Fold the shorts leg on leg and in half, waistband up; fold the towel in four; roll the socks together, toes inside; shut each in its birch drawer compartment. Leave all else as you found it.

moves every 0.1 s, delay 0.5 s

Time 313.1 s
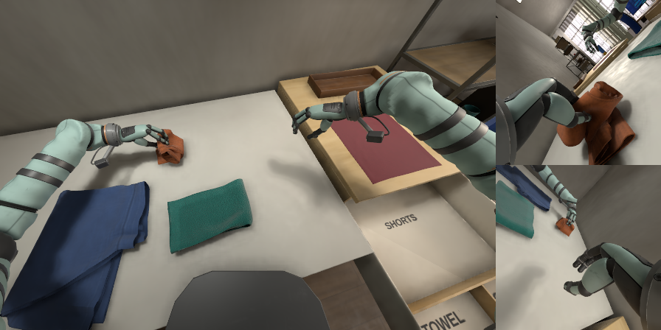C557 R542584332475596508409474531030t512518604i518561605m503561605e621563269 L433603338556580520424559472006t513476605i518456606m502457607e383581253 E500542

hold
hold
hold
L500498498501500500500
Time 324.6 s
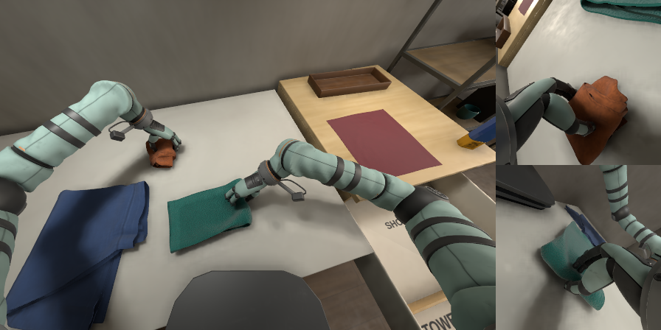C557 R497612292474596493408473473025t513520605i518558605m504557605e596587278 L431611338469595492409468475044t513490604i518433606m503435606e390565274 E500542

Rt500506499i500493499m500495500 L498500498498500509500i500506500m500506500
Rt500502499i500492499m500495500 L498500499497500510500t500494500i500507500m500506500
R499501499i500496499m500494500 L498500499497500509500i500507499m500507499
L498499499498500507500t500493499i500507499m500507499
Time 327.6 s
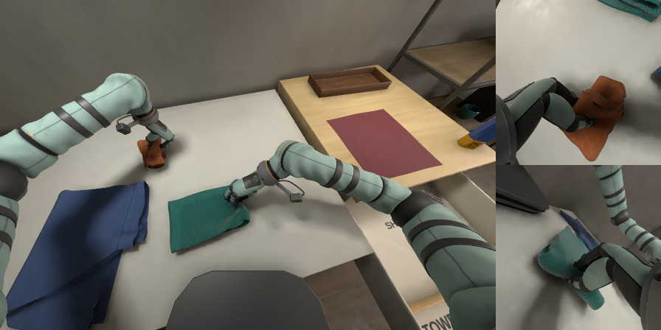C557 R494609291470595491409469474005t511529604i519545606m505548605e595587279 L427608337446583485420444479010t513484605i518461604m503462605e393559279 E500542

R496486498501500497500 L500487499500500499500
R497487498500500498500 L500488499
R497488498500500498500t505529486 L501489498
R498491498501500498500 L501491499
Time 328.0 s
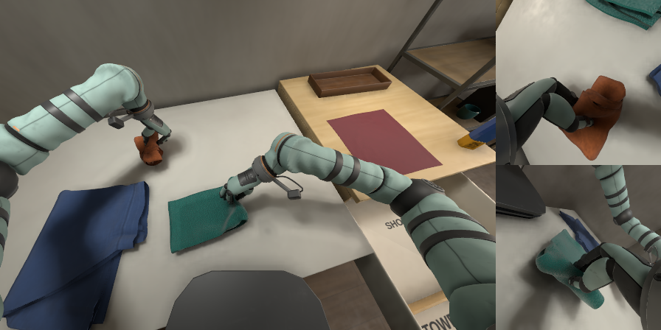C557 R493604290475596493407474473005t511529604i519545605m505548605e592582284 L427602337448584486419446478010t513484605i518461604m503462605e392556279 E500542

hold
L501497499
hold
hold
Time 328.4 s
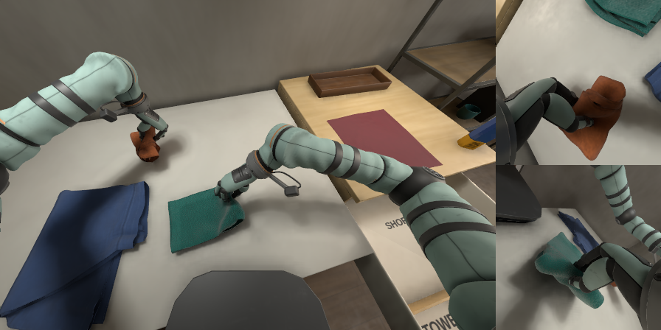C557 R491598290479597494406478473005t511529604i519545605m505548605e590577288 L427598337449585486418447478010t513484605i518461604m503462605e392553279 E500542

hold
hold
hold
hold
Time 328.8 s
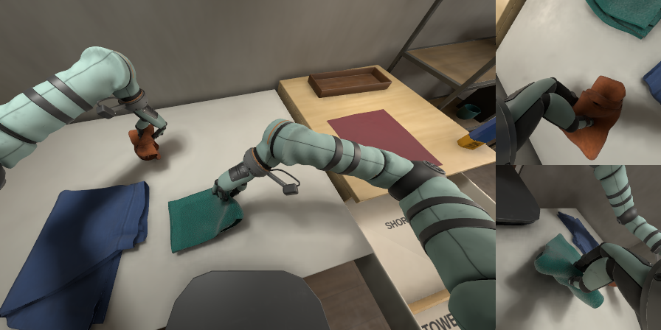C557 R490597290480598495406479473005t511529604i519545605m505548605e590576288 L427596337448585486418447478010t513484605i518461604m503462605e392552279 E500542

hold
hold
hold
R497491499500501499500 L501495498
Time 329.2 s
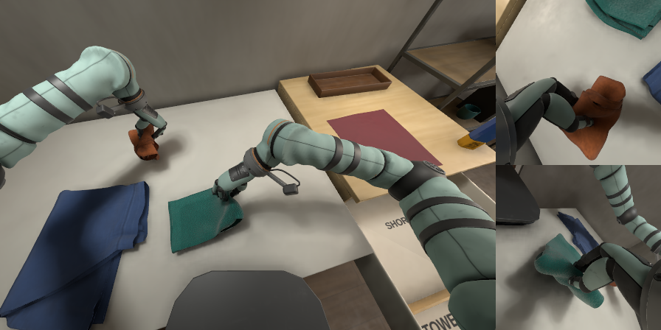C557 R490597290480598495406479473005t511529604i519545605m505548605e590576288 L427596337448585486418447478010t513484605i518461604m503462605e392552279 E500542

R494483498500501497500 L501493498500500499500
R493480498501501497500 L501492499
R493481499501502497500 L501492499
R494481499501502497500 L501492499501501500500
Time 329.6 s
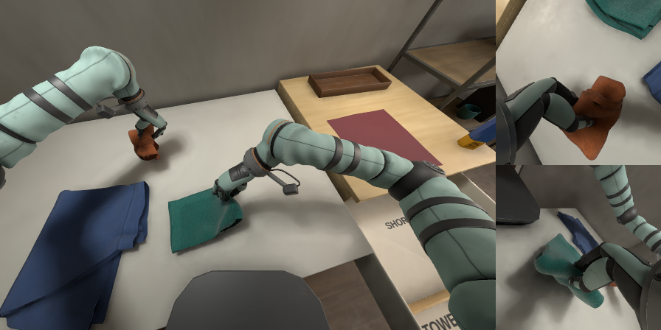C557 R490597290480598495406479473005t511529604i519545605m505548605e590576288 L427596337448585486418447478010t513484605i518461604m503462605e392552279 E500542

R495480500501502498500 L501492499
R496480500501502498500 L501492498
R497480500500502497500m499488494 L501491498500500499500
R497480501500502497500 L501491498
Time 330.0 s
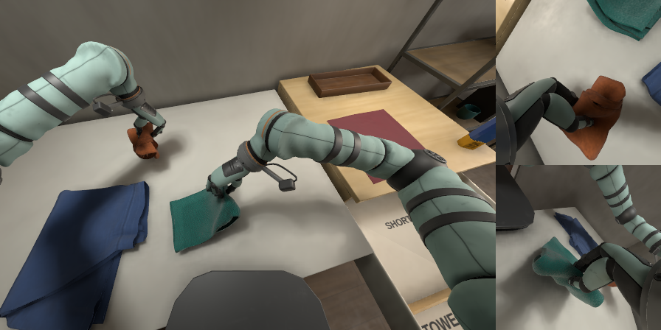C557 R487590290484599496405484475005t511529604i519545605m505548605e586568293 L428594337449585486418448478010t513484605i518461604m503462605e392551279 E500542

R498480502501503497500 L501492498
R499479502501506497500 L502492499500501500500
R500478502500509498500 L502491499500501499500
R502478503500511498500m503488495e500482502 L503490498
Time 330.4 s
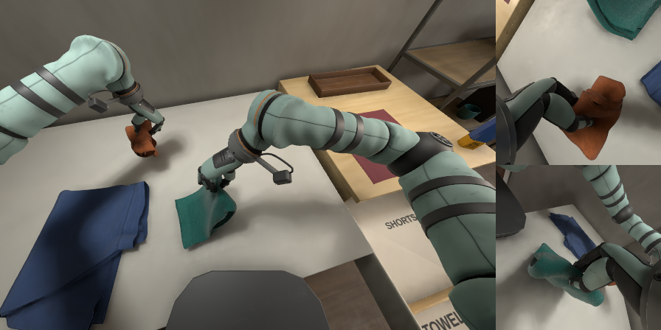C557 R485582290488599497403488478005t511529604i518544605m504548605e582560296 L428591336450586487417448478010t513484605i518461604m503462605e391550278 E500542

R504477505500512498500t507530486 L503490498
R505476506500512498500i497479490 L502491498500501500500
R506476506500513498500 L502491498500501499500
R507477506500513498500 L502491498
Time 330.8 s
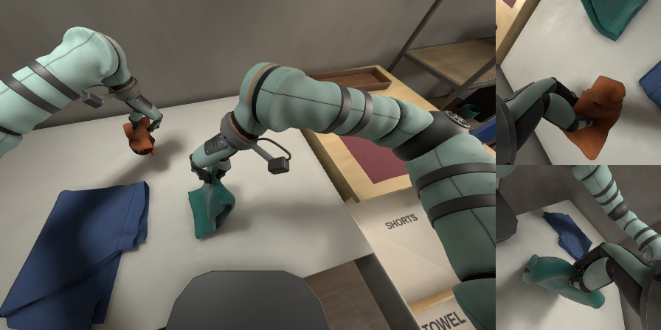C557 R484573292492600498401492487005t509528604i518544605m501547605e581550298 L428588336451586488416449479010t513484605i518461604m503462606e391548278 E500542

R508478506500513498500m499487494 L502491499
R509481507500513498500t507532485i497480489 L503491499501501500500
R509483508500513497500 L504491498
R509486508500513497500 L503491498500501499500
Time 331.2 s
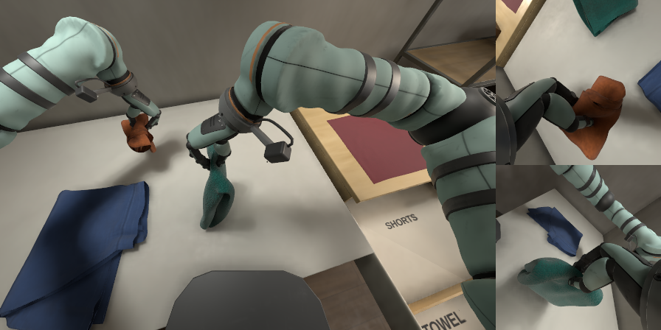C557 R486563295495600499400495506005t510528604i518543605m505547606e582540298 L429584336452587488416450480010t513484605i518461604m503462606e391546279 E500542

R509489507500512498500 L503491498
R509491507500512499500 L504491498500501500500
R510491507500513499500 L505491498500501500500
R511492507500512499500 L505492498
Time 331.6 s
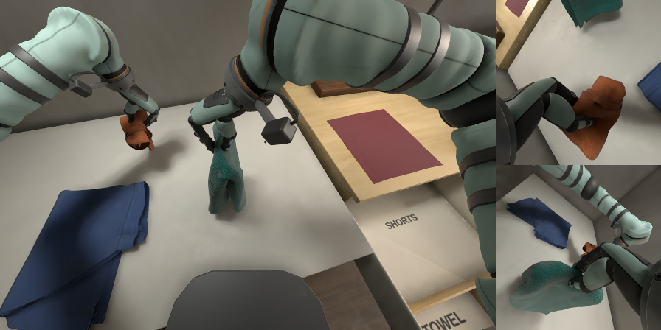C557 R490555298499600499403499526004t508527604i518542605m505546606e584529297 L430581336452587489415451480010t513484605i518461604m503462606e391545279 E500542

R511493508500512499500 L505492498500501499500
R511493508500512499500 L505492498
R512494507500511499500 L504493498
R512495507499511499500 L504493498
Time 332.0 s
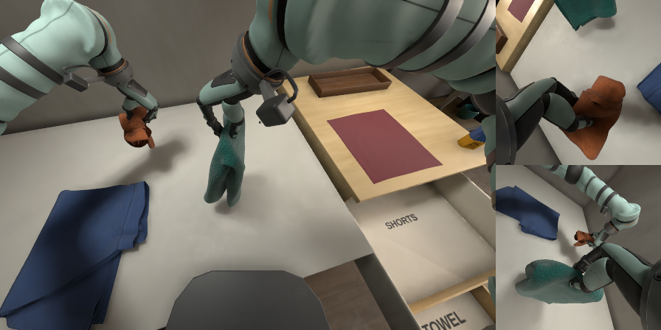C557 R494551302501600499410501544004t507527604i518542605m505546606e586523294 L431578335453587490414451482010t513484605i518461604m503462606e392543279 E500542

R512495508499511499500 L505493498501501500500
R512495507500510499500 L505493498
R512495507500510499500 L505493498500501499500
R512496507500510499500 L505493498
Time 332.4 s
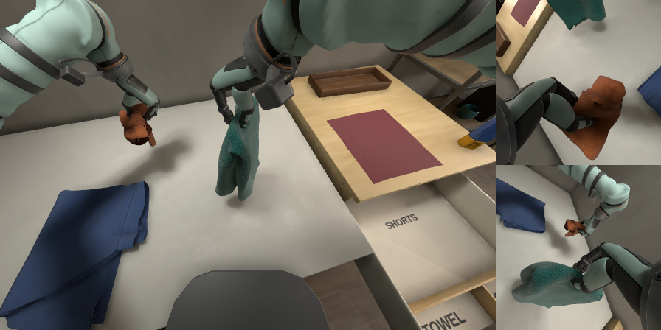C557 R498549306502600498419503559004t507528604i518541605m505547606e589518292 L433576335453588490414452483010t513484605i518461604m503462606e392541280 E500542

R512497507500509499500 L505494498
R512497507500509499500 L505494498
R512498507500509500500 L505494498500501500500
R507498504500506500500
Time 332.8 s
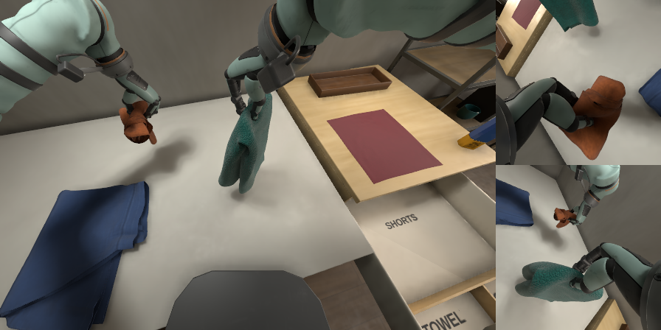C557 R503548310503600497430504571003t506528604i518541605m505547606e592515289 L435573335454588491413453483010t513484605i518461604m503462606e393540280 E500542

hold
hold
hold
L501498499
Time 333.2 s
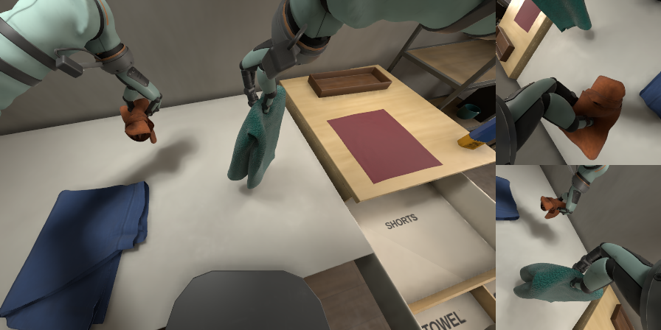C557 R508547313503600496441505580003t505528604i518541605m505547606e595513287 L437571334454588491413453484010t513484605i518461604m503462606e394539281 E500542

hold
hold
hold
hold
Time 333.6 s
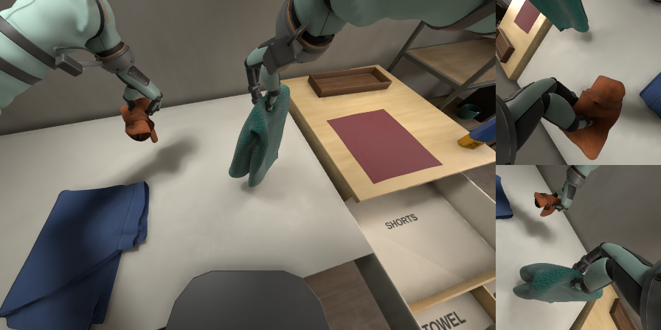C557 R509547314503600496442505582003t505528604i518541605m505547606e595513287 L437571334454588492413453484009t513484605i518461604m503462606e394539281 E500542

hold
hold
hold
hold
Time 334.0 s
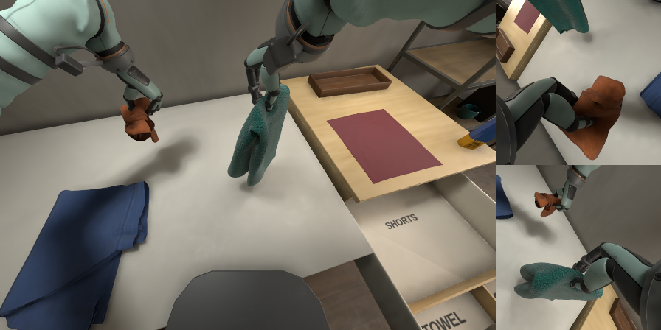C557 R509547314503600496442505582003t505528604i518541605m505547606e594513287 L437571335454588492413453484009t513484605i518461604m503462606e394539281 E500542

hold
hold
hold
hold
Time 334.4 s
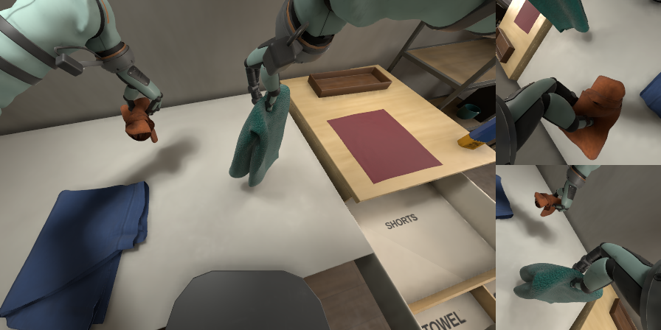C557 R509547314503600496442505582003t505528604i518541605m505547606e594513287 L437571335454588492413453484009t513484605i518461604m503462606e394539281 E500542

hold
B500500498
B497499489
B493497474
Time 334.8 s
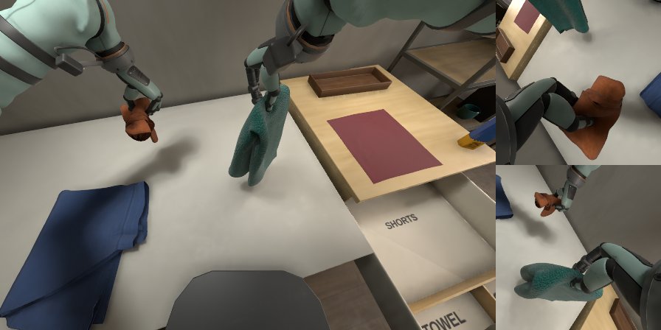C557 R509547314503600496442505582003t505528604i518541605m505547606e594513287 L437571335454588492413453484009t513484605i518461604m503462606e394539281 E500542

R503498497 B489494458
B486493445
B484492437
B484492435
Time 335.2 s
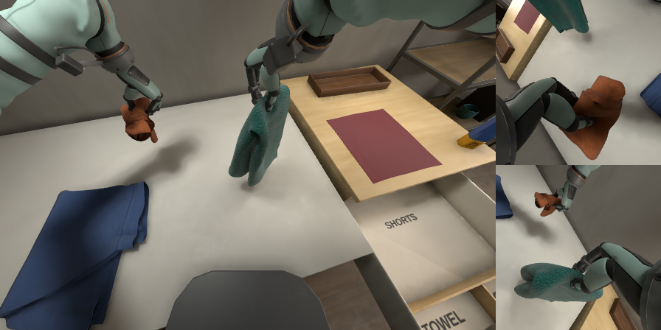C558 R509547314503600496442506582003t505528604i518541605m505547606e595513287 L437571334454588491413453484009t513483605i518461604m503462606e394539281 E500542

B485493439
B487494447
B490495459
B494497476
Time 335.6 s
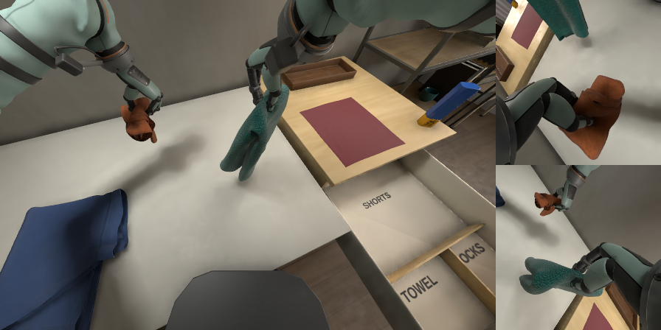C557 R509547313503600496442505582003t505528603i518540605m505547606e595513287 L437571334454588492413453484009t514483605i518461604m503462606e394539281 E500542

B498499490
B500500492
Rt512531486 B501500485
B501499475
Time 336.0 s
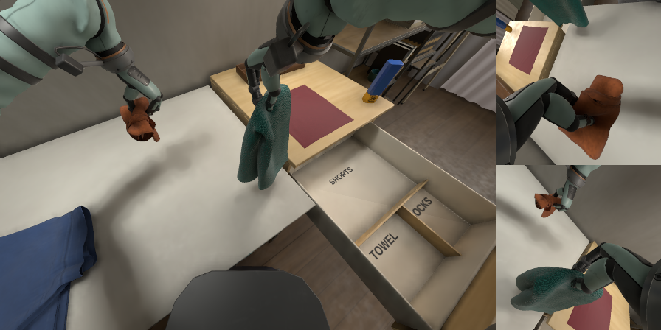C557 R509547314503600496442505582002t504528603i518540605m505547606e594513288 L437571335454588492413453484009t515483605i518461605m503462605e393539282 E500542

B500498465
B500498455
B500498447
B501498441
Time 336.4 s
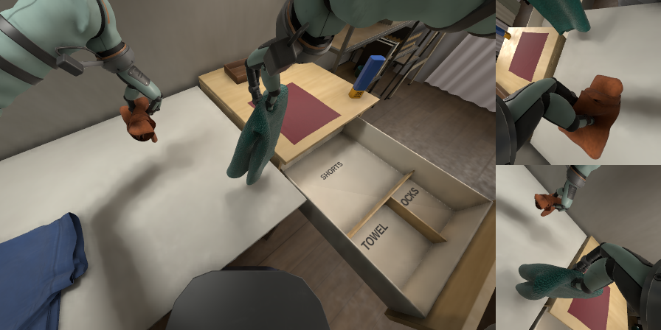C557 R509547314503600496442506582002t504528603i518540605m505547606e595513287 L437571335454588491413453484009t515483605i518461605m503462605e395539281 E500542

B501498435
B501497429
Lt500464486 B501497426
B501497423
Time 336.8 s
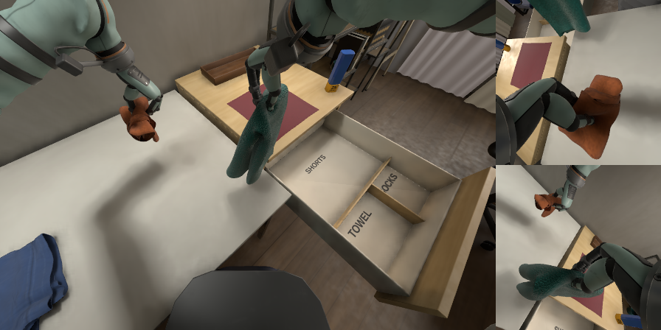C557 R509547314503600496442505582002t504529603i518540604m505547606e595513287 L437571335454588492413453484009t516483605i518461605m503462605e394539281 E500542

B500497421
B500497421
B501497422
B501497425
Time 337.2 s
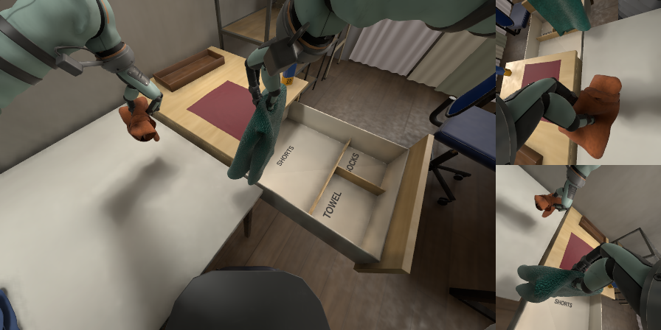C557 R509547314503600496442505582001t503529603i518539604m505547606e595513287 L437571334454588491413453484008t517483605i518461605m503463605e394539281 E500542

Ri498483491 B501497428
B501497433
B501498438
Rm499487493 B500498445
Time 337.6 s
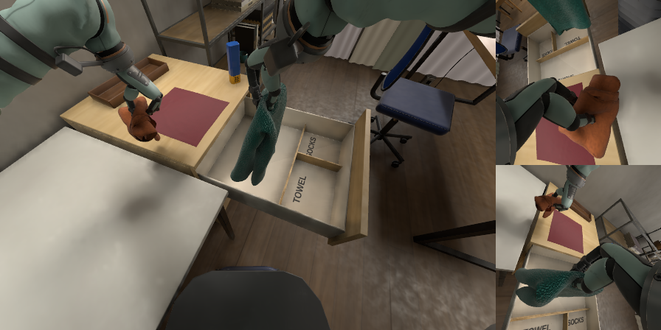C557 R509547314503600496442505582001t502529603i518539604m505547606e595513287 L437571334454588491413453484008t518482605i518460605m503463605e394539281 E500542

Rt514531486m499486493 B500498452
Lt498465487 B501499461
B501499470
B500499479
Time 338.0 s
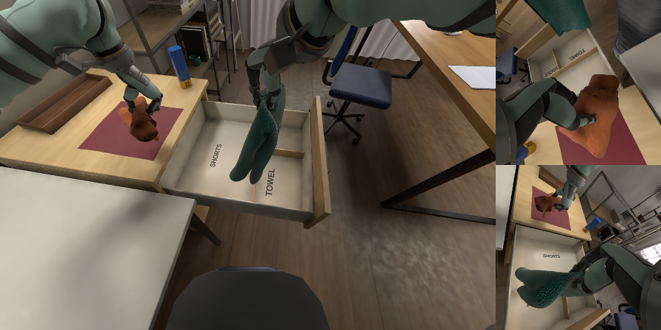C557 R509547314503600496442505582001t501529603i517538604m505547606e594513287 L437571334454588491413453484008t518482605i518460605m503463605e393539281 E500542

Ri498483490 B500500489
hold
hold
hold
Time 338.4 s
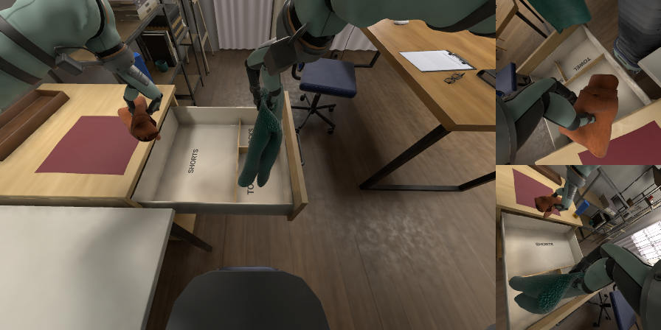C557 R509547314503600496442505582000t501530602i517538604m505547606e594513287 L437571335454588491413453484007t519481605i518460605m503463605e394539281 E500542

hold
Ri498484491
hold
hold
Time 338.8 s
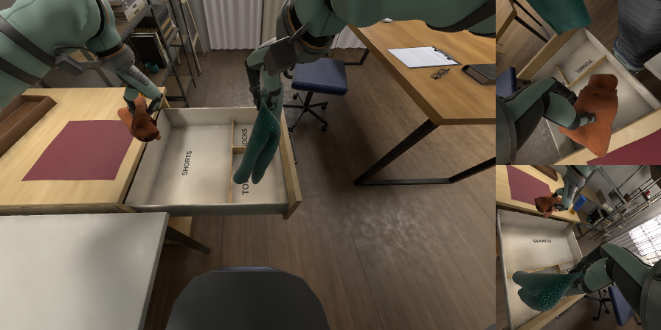C557 R509547314503600496442505582000t501530602i517538604m505547606e595513287 L437571335454588492413453484007t519481605i518460605m503463605e394539281 E500542

hold
hold
hold
hold
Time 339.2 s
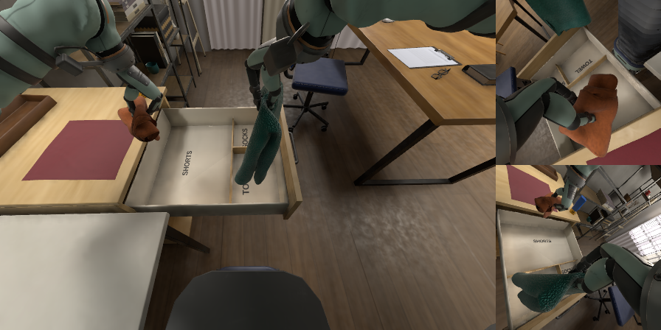C557 R509547314503600496442505582000t501530602i517538604m505547606e595513287 L437571335454588491413453484007t519481605i518460605m503463605e394539281 E500542

hold
hold
hold
hold
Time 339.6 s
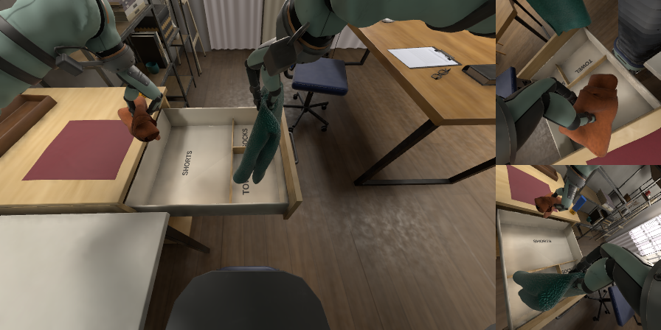C557 R509547314503600496442505582000t501530602i517538604m505547606e595513287 L437571335454588492413453484007t519481605i518460605m503463605e394539281 E500542

hold
hold
hold
hold
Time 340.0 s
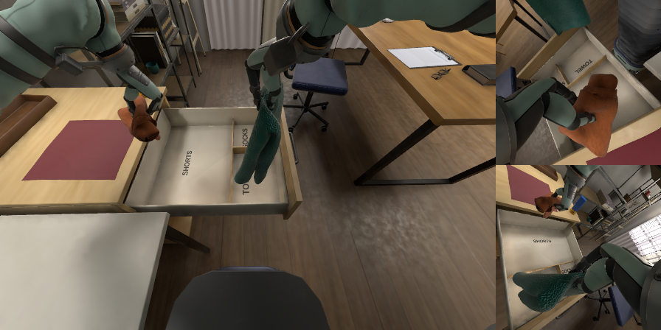C557 R509547314503600496442505582000t501530602i517538604m505547606e595513287 L437571335454588492413453484007t519481605i518460605m503463605e394539281 E500542

hold
hold
hold
hold
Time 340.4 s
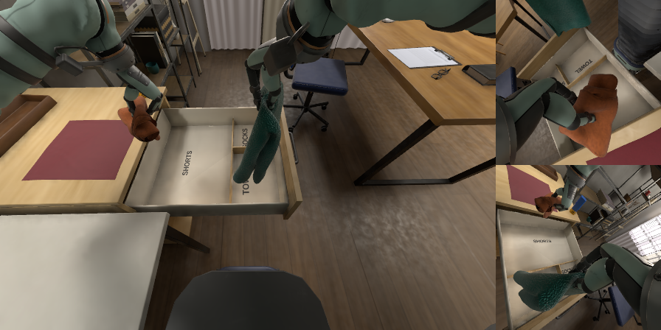C557 R509547314503600496442505582000t501530602i517538604m505547606e595513287 L437571335454588492413453484007t519481605i518460605m503463605e394539281 E500542

hold
hold
hold
hold
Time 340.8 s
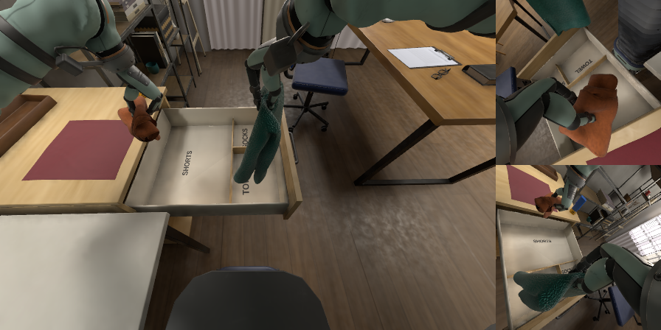C557 R509547314503600496442505582000t501530602i517538604m505547606e595513287 L437571335454588492413453484007t519481605i518460605m503463605e394539281 E500542

hold
hold
hold
hold
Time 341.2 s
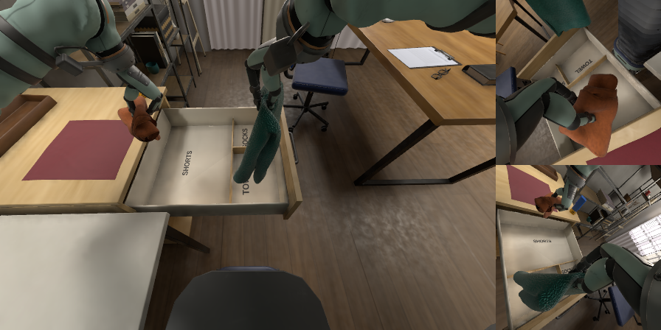C557 R509547314503600496442505582000t501530602i517538604m505547606e595513287 L437571335454588492413453484007t519481605i518460605m503463605e394539281 E500542

B504500501
B515499506
B528498512
B538498516
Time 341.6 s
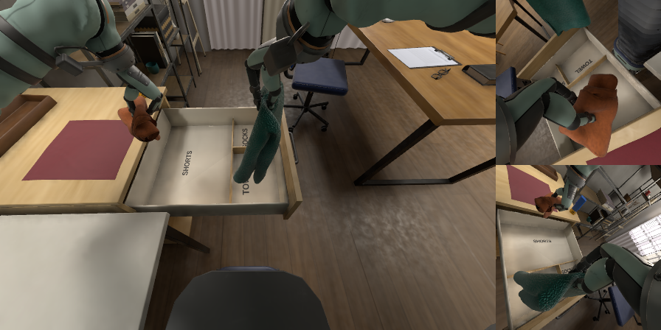C557 R509547314503600496442505582000t501530602i517538604m505547606e595513287 L437571335454588492413453484007t519481605i518460605m503463605e394539281 E500542

B541498516
B536498514
B524499510
hold
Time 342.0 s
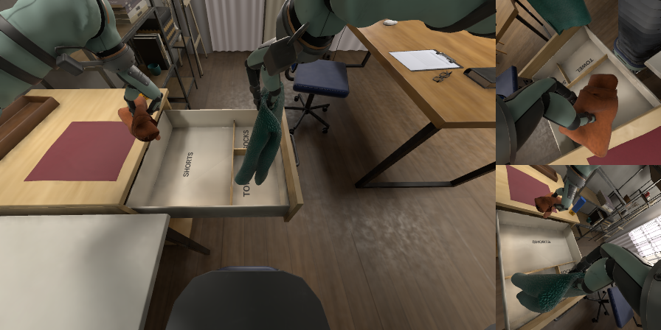C557 R509547315503600497442505582000t501530602i517538604m505547606e595514290 L437571336454588492413453484007t519481605i518460605m503463605e394540284 E500542

hold
hold
hold
hold
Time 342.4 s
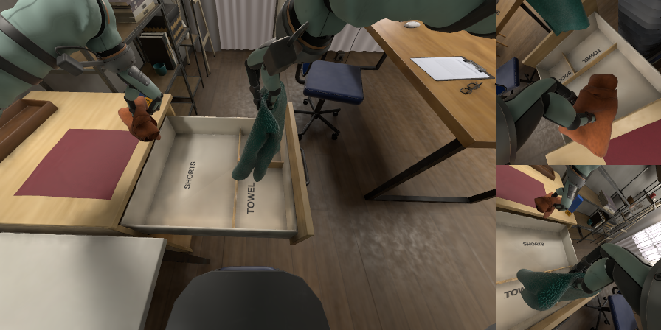C558 R509548313503600495442506582000t501530602i517538604m505547606e595512284 L437572333454588491413453485007t519481605i518460605m503463605e393538278 E500542

hold
hold
hold
hold
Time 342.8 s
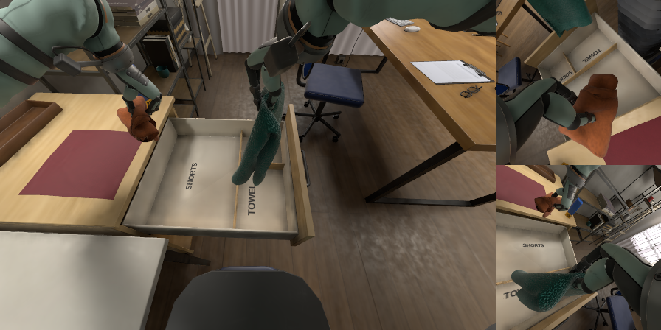C557 R509547314503600496442505582000t501530602i517538604m505547606e595513289 L437571335454588492413453484007t519481605i518460605m503463605e394539282 E500542

hold
hold
hold
hold
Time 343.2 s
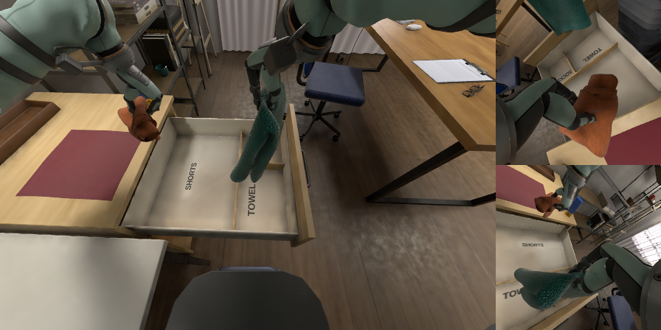C557 R509547314503600496442505582000t501530602i517538604m505547606e595513287 L437571334454588491413453484007t519481605i518460605m503463605e394539281 E500542

hold
hold
hold
R502500498500496500500
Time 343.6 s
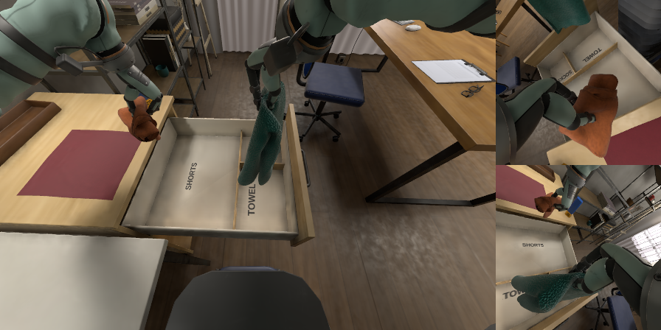C557 R509547314503600496442505582000t501530602i517538604m505547606e595513287 L437571335454588491413453484007t519481605i518460605m503463605e394539281 E500542

R502501496499492499500
R503501495499491499500
R503501495499491499500
R502501495499490498500
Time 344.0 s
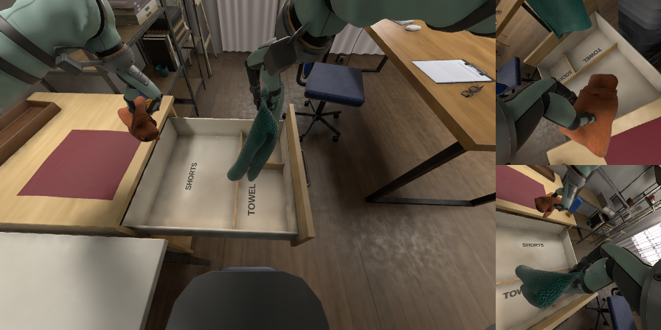C557 R509547314503600496442505582000t501530602i517538604m505547606e595513287 L437571335454588492413453484007t519481605i518460605m503463605e394539281 E500542

R502502495500490498500
R503503495499491499500
R503502495499490499500
R502502495499489499500
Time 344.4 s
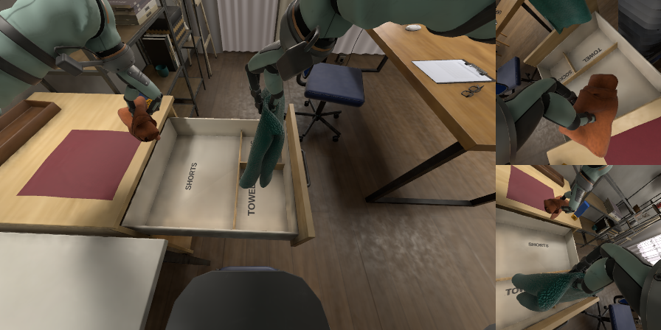C557 R510548312505600495433507573000t501529603i517538604m505547606e596515287 L437571335454588491413453484007t519481605i518460605m503463605e394539281 E500542

R502503495499490499500
R502504495499490498500
R503504495499489498500
R502504494499488499500
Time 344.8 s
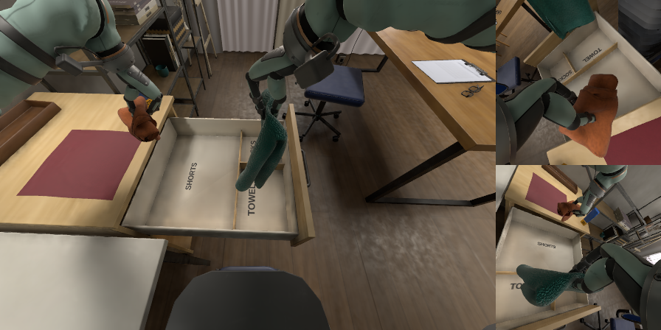C557 R511550311508600495422509562001t501529603i517538604m505547606e598518288 L437571335454588492413453484007t519481605i518460605m503463605e394539281 E500542

R502504494499488499500i498483490
R502505494499488498500
R502505494499488498500
R502505494499488498500
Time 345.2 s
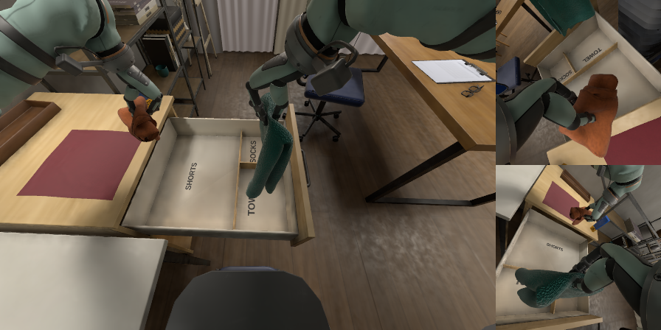C557 R512552309511599495413512549001t502529603i517538604m505547606e598522288 L437571335454588492413453484007t519481605i518460605m503463605e394539281 E500542

R502506494499488498500
R502506494499488499500
R501506494499487499500
R501506493500487498500
